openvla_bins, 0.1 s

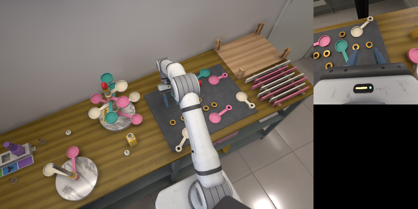R 87 -4 1225, 22 93 29, -96 26 -10, 47. Base. Camera 1193, -5 -48 -87

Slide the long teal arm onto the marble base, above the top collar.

139 120 139 127 125 122 110 128 128 128
